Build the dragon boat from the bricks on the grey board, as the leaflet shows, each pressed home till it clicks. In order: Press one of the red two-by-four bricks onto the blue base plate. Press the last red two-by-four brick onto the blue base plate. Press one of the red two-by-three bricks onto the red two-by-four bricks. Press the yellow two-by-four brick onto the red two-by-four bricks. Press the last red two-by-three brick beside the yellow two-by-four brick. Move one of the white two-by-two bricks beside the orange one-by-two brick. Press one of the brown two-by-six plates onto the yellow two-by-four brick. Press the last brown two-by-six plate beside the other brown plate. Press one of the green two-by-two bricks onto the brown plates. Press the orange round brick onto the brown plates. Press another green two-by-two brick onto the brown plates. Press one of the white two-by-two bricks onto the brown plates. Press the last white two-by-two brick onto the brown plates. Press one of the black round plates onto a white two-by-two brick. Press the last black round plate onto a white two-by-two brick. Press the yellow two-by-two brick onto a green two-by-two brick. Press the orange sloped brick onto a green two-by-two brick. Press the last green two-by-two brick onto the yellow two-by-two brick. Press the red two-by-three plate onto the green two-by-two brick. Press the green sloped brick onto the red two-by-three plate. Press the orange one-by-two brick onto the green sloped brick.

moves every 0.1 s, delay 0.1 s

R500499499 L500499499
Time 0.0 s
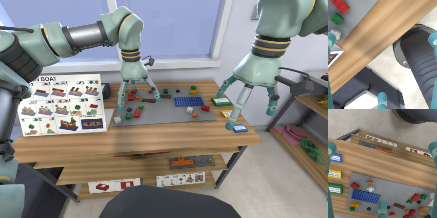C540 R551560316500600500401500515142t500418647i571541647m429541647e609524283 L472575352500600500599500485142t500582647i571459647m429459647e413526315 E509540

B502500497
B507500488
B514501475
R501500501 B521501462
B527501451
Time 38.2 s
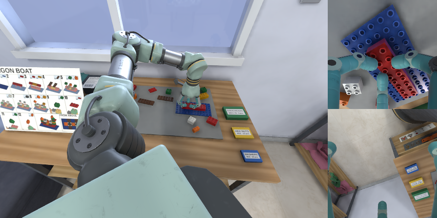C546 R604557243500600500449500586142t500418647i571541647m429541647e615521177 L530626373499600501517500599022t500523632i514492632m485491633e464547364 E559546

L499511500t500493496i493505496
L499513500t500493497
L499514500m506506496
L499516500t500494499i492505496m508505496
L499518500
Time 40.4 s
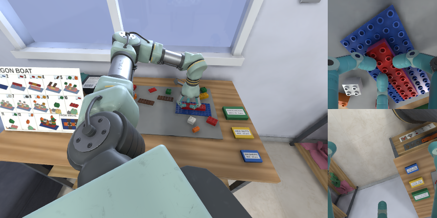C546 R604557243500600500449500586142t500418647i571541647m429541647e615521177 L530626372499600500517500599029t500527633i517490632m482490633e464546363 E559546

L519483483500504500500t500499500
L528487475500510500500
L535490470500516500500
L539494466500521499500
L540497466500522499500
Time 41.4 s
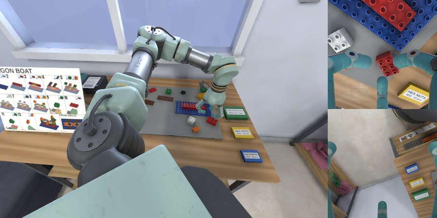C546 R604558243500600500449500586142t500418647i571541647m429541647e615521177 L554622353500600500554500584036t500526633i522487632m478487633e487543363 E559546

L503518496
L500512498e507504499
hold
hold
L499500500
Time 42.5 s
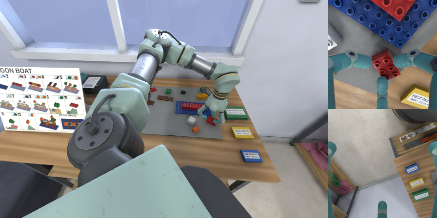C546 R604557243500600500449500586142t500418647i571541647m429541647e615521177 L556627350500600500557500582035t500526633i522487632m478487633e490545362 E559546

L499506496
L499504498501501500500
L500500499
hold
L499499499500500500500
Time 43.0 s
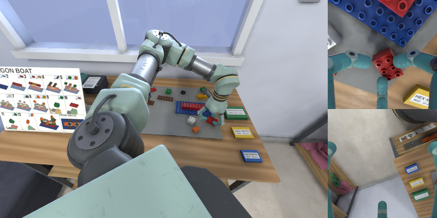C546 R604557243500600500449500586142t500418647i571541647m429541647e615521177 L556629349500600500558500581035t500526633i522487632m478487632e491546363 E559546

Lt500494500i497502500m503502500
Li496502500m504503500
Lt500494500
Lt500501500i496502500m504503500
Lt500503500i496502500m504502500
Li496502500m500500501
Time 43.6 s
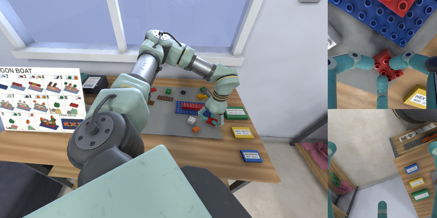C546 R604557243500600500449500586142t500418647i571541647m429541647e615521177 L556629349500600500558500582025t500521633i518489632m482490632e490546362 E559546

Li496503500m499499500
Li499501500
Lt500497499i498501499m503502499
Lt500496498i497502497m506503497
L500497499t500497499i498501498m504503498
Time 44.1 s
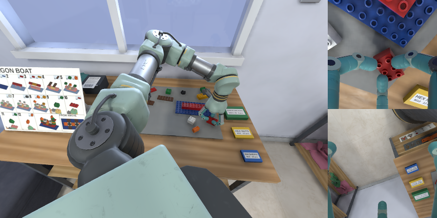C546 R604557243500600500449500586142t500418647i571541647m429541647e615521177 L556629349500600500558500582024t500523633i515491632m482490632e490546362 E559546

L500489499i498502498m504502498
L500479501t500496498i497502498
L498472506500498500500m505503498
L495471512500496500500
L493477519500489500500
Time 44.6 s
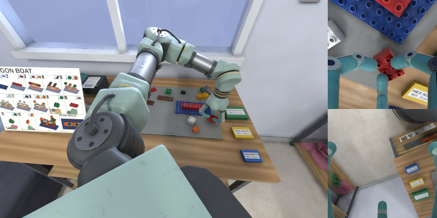C546 R604557243500600500449500586142t500418647i571541647m429541647e615521177 L555623350500600500557500582022t500522633i514491631m484490632e488542362 E559546

L492483525500483500500
L492489528500479500500
L492491530500477500500
L491494530500477500500
L491497528501478500500
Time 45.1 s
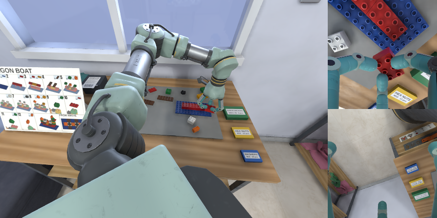C546 R604557243500600500449500586142t500418647i571541647m429541647e615521177 L552617362500600500534500594022t500522633i514491631m484491633e483541363 E559546

L493502523501482500500
L495507516501488500500
L497506509
hold
hold
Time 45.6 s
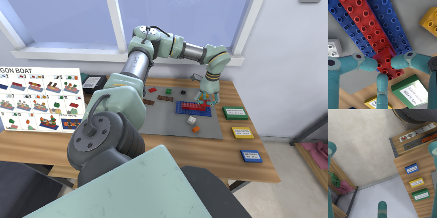C546 R604557243500600500449500586142t500418647i571541647m429541647e615521177 L550619370500600500514500599022t500522633i514491631m484491633e481543363 E559546

Li498502499m505503496
hold
L499499499
L499502498499503499500
L498505498498506498500
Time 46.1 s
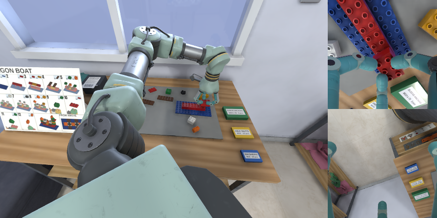C546 R604557243500600500449500586142t500418647i571541647m429541647e615521177 L550619370500600500514500599022t500522633i515492632m484490632e481543363 E559546

L498504498498506498500
hold
hold
hold
L500499498501500502500
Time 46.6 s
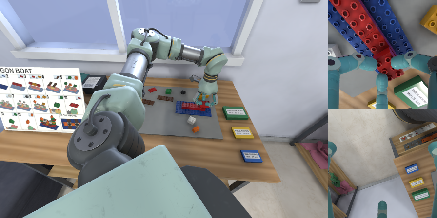C546 R604557243500600500449500586142t500418647i571541647m429541647e615521177 L550621370502600498520501598022t500522633i515492632m484490632e480544364 E559546

L500500498502499504500
L500501498
L500501499
hold
L500500499
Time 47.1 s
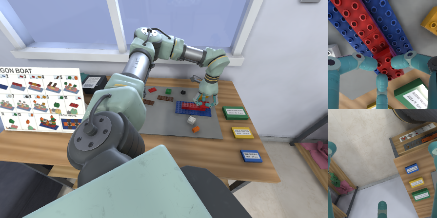C546 R604557243500600500449500586142t500418647i571541647m429541647e615521177 L549621370498600500519500598022t500522633i515492632m484490632e482544363 E559546

L500499499
hold
L499499499
L498499499
L498499498
L499499497
L500500498
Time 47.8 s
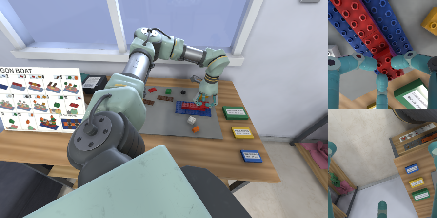C546 R604557243500600500449500586142t500418647i571541647m429541647e615521177 L549622370498600500519500598022t500522633i515492632m484490632e482544363 E559546

hold
L500502499t500495497i497502499m504504497
L500505499m505505497
L500507499t500494497i496503498m506505496
L500509500t500494497i495503498
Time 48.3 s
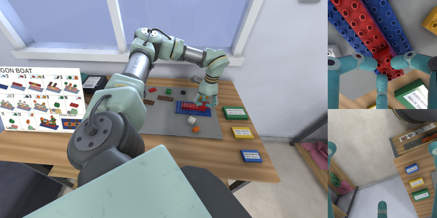C546 R604557243500600500449500586142t500418647i571541647m429541647e615521177 L550622370498600500519500598022t500522632i515491632m484490632e482544364 E559546

L500510500
L499510499i496503499
L499510499i494503497
L499509499
L499507499
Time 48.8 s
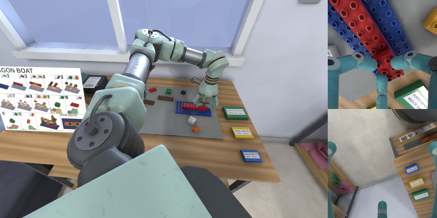C546 R604557243500600500449500586142t500418647i571541647m429541647e615521178 L550623371499600500518500598023t500522631i515491630m484490631e483545364 E559546

L499504499
L499501499
L499498499
hold
hold
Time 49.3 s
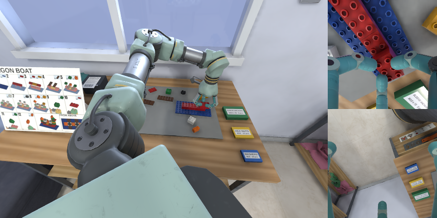C546 R604557243500600500449500586142t500418647i571541647m429541647e615521177 L550623370498600500519500598023t500522632i515491631m484490632e482545364 E559546

hold
L500498499t500497499i497502498m504502498
Lt500500499i500500499m501500500
L500497499t500502500i501499500m499499500
L500496499t500503500i503498500m497498500
L500490500t500504500i504498500m496498500
L500485503t500502500i505497500m495498500
L502483511500499500500i504498501
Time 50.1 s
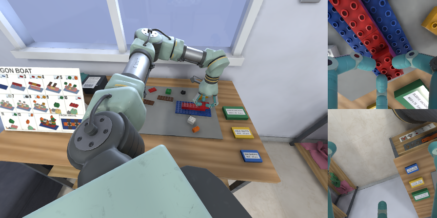C546 R604557243500600500449500586142t500418647i571541647m429541647e615521177 L550621370498600500519500598029t500526632i518490631m481488632e482544363 E559546

L504486519500496500500t500500501i503498502m497499501
L506491526500491500500
L507495529501485500500i502499501e517499498
L507499530501481499500e518501498
L507501529501479499500
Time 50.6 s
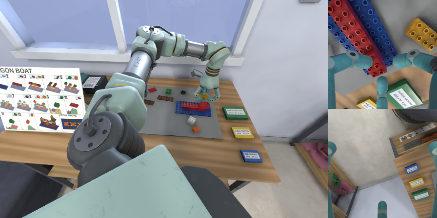C546 R604557243500600500449500586142t500418647i571541647m429541647e615521177 L551617378498600500510501599034t500526633i521487633m478487633e485543363 E559546

L506503528501478499500
L506504527500478499500
L506506527500478499500
L506508526501480499500
L505515520501484500500
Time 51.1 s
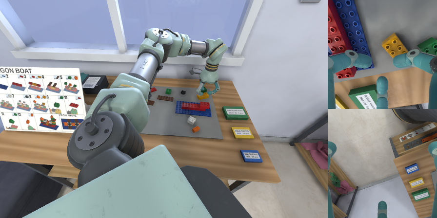C546 R604557243500600500449500586142t500418647i571541647m429541647e615521177 L555619391500600499478501598035t500526633i522487633m478487633e492545362 E559546

L503520514501489500500
L502521507
L500518502
L500510499
L499504499
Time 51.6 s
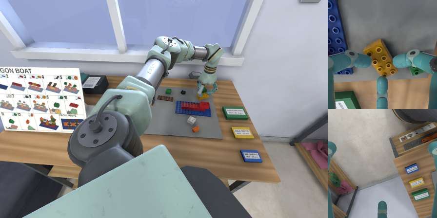C546 R604557243500600500449500586142t500418647i571541647m429541647e615521177 L556627397500600500463500593035t500526633i522487633m478487633e498551361 E559546

hold
hold
hold
L499497497500501500500m499500501
L500495495500502500500
L500498494500503500500m498499501
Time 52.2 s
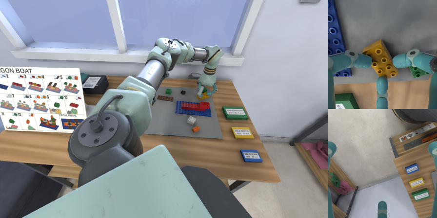C546 R604557243500600500449500586142t500418647i571541647m429541647e615521177 L556628397500600500463500593035t500526633i522487632m478488632e498551361 E559546

L501503494m499500500
L500505495
Lm500499500
Lm500498502
Lm500497503
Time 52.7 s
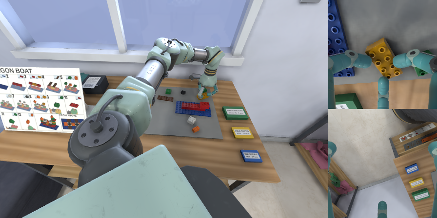C546 R604557243500600500449500586142t500418647i571541647m429541647e615521177 L557629396501600500466500594035t500526633i522487633m478490631e497552361 E559546

Lm499496503
Lt500495500i496502500m502498503
Li496503500m503500502
Lt500495500i496503500
Lt500501499i496503500m503501502
Li495502500m503501502
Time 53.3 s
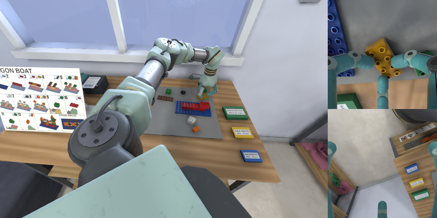C546 R604557243500600500449500586142t500418647i571541647m429541647e615521177 L557628396501600500466500594027t500523634i519490633m481490631e497552361 E559546

Li495502500m503501502
Li495502500m503501502
Li501500500m504502500
Lt500499500i500501500m501500500
Lt500497499i497502498m503501498
L499498499t500495498i495503497m504502497
L499491499
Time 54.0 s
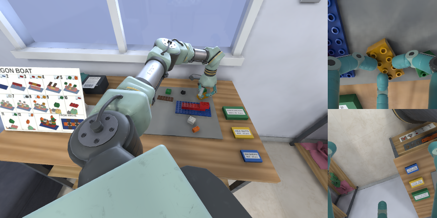C546 R604557243500600500449500586142t500418647i571541647m429541647e615521177 L557629396500600500466500594023t500524632i515492632m485491632e497552361 E559546

L498482498i494503497
L496472495500501500500t500495498m505503497
L493467490500503500500i494504496m506503496
L487467483500508500500
L482470476500513500500t500495497i493504496
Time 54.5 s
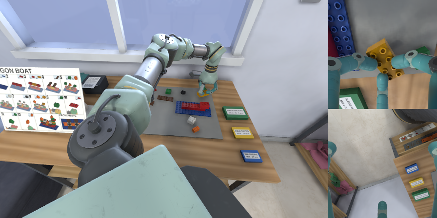C546 R604557243500600500449500586142t500418647i571541647m429541647e615521177 L556622395500600500467500594022t500523633i514491633m485491632e495547361 E559546

L477476470500518500500
L474482467500520500500
L472489465500521500500t500494497i493505495
L472494465500521500500m507504496
L474498466500519500500
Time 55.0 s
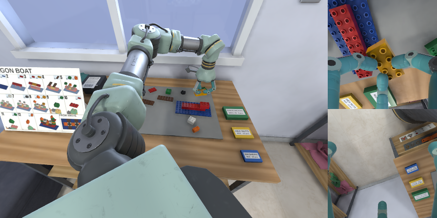C546 R604557243500600500449500586142t500418647i571541647m429541647e615521177 L547613383500600500491500600022t500523633i514491633m485491632e479541363 E559546

L477502470499517501500
L482506477499512501500
L488508485
L494506492500503500500
hold
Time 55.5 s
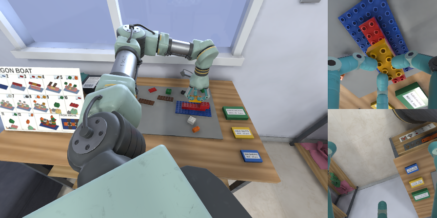C546 R604557243500600500449500586142t500418647i571541647m429541647e615521177 L538614372500600500513500599022t500523633i514491633m485491632e469542364 E559546

hold
hold
L500502498501501501500
L500505497501502501500
L500508497
L501509498
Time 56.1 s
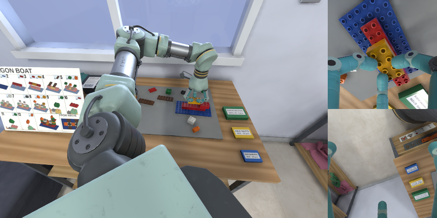C546 R604557243500600500449500586142t500418647i571541647m429541647e615521177 L537616371499600501515500599022t500523633i514491633m485491632e469543364 E559546

L501509499501501500500
L501507499
L500504498
hold
hold
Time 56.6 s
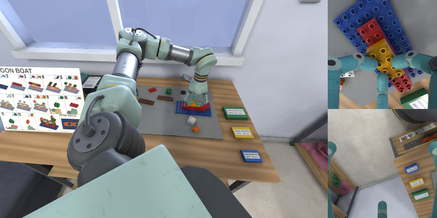C546 R604557243500600500449500586142t500418647i571541647m429541647e615521177 L538621371499600501517499599022t500523633i514491633m485491632e470544364 E559546

hold
L500499499
L500500499
L500501499
L500501499
hold
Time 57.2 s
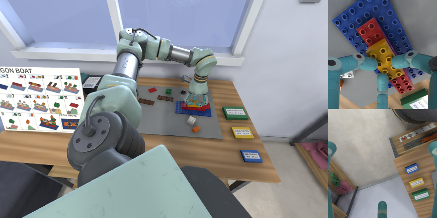C546 R604557243500600500449500586142t500418647i571541647m429541647e615521177 L538621371499600501517499599022t500523633i514491633m485491632e470545364 E559546

L501499499
L500499499
L499499500
hold
L498499499
L498499498
L499500497
hold
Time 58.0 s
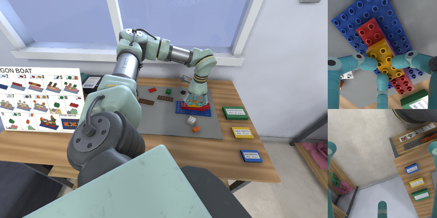C546 R604557243500600500449500586142t500418647i571541647m429541647e615521177 L538622371499600502517499599022t500523633i514491633m485492632e470545364 E559546

L501500498
L500503499t500493496m506503496
L500506499e506499500
L499509499
L499511499
L499514499
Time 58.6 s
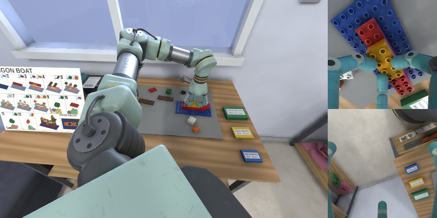C546 R604557243500600500449500586142t500418647i571541647m429541647e615521178 L538622372499600502516498599022t500523632i515491632m485491632e471544364 E559546

L499516499t500494498m507504496
L499517499
L499518499499500501500
L499518499
hold
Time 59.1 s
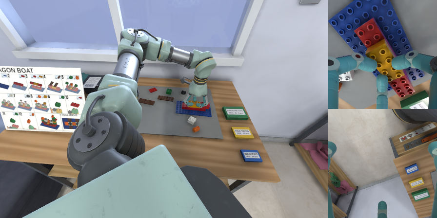C546 R604557243500600500449500586142t500418647i571541647m429541647e616521179 L539623372500600502516498599023t500524630i515491630m485491630e472545365 E559546

L499513499
L499507499
L499502499
L499498499
L499498499
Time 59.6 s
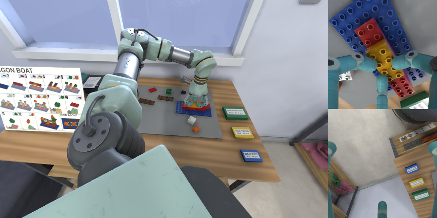C546 R604557243500600500449500586142t500418647i571541647m429541647e615521178 L538623372499600502516499599023t500523631i515491631m485491631e471545364 E559546

L499498498
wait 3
Lt500496498i494504497m505503497
Lt500499499i498501499m502501499
Lt500501500i501500500m499500500
Lt500502500i502499500m498499500
Lt500504500i504498500m497498500
Lt500505500i504497500m496497500
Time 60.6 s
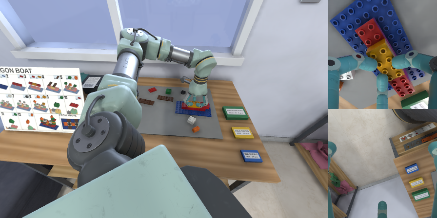C546 R604557243500600500449500586142t500418647i571541647m429541647e615521177 L538623371499600501516499599024t500524632i515491632m484491632e470544364 E559546

Li504497500
Lt500503500i503498500
Lt500501501i505498501m496498501
Lt500499501i504499501
Li503499501
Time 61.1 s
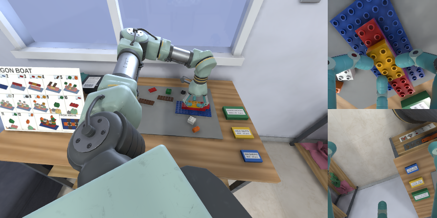C546 R604557243500600500449500586142t500418647i571541647m429541647e615521177 L538623371499600501516499599034t500529632i520488632m481488631e470544364 E559546

hold
L500498499t500498500m499500501
L500490499t500498500
L500481499
L500471499
L499466499
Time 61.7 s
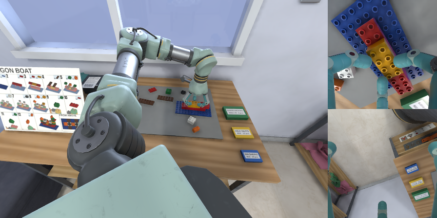C546 R604557243500600500449500586142t500418647i571541647m429541647e615521177 L538620371499600501516499599035t500526633i522487632m478488632e470544364 E559546

L499469499
L499475498
L500485498
hold
hold
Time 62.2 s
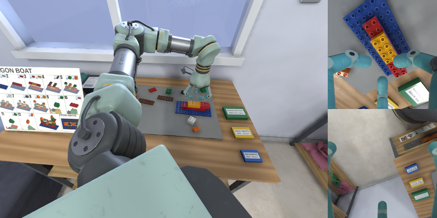C546 R604557243500600500449500586142t500418647i571541647m429541647e615521177 L538609371499600501516499599035t500526633i522487632m478488632e469539363 E559546

hold
L499498499
R499494498e501496501 L499493499e503493500
R499486498e501488501 L499485499e503485500
R499476498e500478501 L500476499e504476500
R500470498e499472501 L500469498e503473500
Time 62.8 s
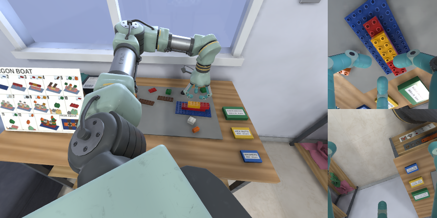C546 R604557243500600500449500586142t500418647i571541647m429541647e615520177 L538609371499600501516499599035t500526633i522487632m478488632e469538363 E559546

R500468498e499470502 L500467498e503472500
R500469499e499471502 L499468498e503472500
R499472499e500474502 L499471499e503473500
R499478499e502479501 L499478499e504476500
Re502487501 L500486499e504484501
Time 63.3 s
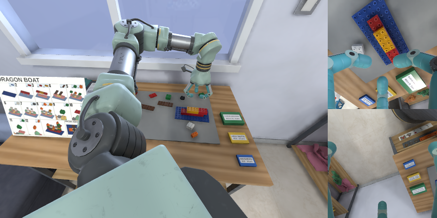C546 R604556243500600500449500586142t500418647i571541647m429541647e615519177 L538607371499600501516499599035t500526633i522487632m478488632e469537363 E559546

hold
hold
hold
hold
hold
